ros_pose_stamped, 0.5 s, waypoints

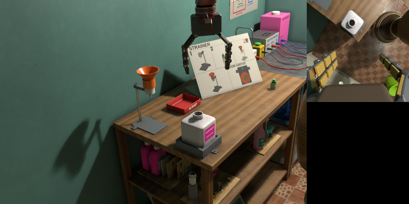R 400 415 387, -2 -1 -100, -78 -63 2, 118. Base. Camera -127 1242 761, 62 -65 -45, -75 -66 -9
pose: {position: {x: 0.4000, y: 0.4153, z: 0.3868}, orientation: {x: 0.902, y: -0.431, z: -0.006, w: 0.006}}
gripper: {position: 0.1180}
base: {forward: 0.0000, left: 0.0000, turn_left: 0.000}

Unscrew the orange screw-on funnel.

pose: {position: {x: 0.5405, y: 0.3870, z: 0.3752}, orientation: {x: 0.705, y: -0.709, z: -0.001, w: 0.003}}
